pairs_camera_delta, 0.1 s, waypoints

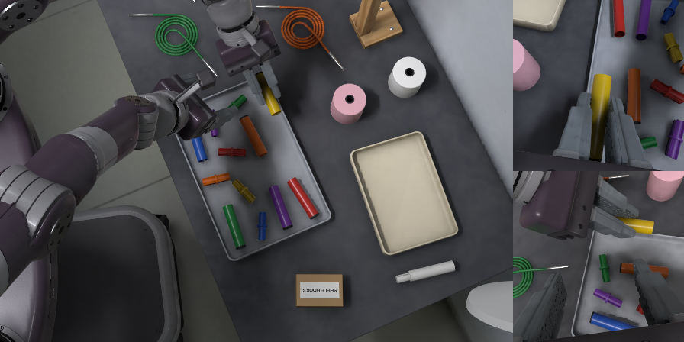R -73 -123 1290, 46 -24 85, 68 71 -17, 69. L 19 -138 1347, 35 71 62, -91 41 4, 18. Base. Camera 1370, 0 -23 -97

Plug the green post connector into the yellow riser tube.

R: position x=+6 y=+4 z=+25 rotation rx=+0.0 ry=-0.4 rz=-0.4 | L: position x=+4 y=-5 z=-22 rotation rx=+1.5 ry=+3.2 rz=+3.3 grip=-18 | base forward=+1 left=+0 turn_left=+0.0
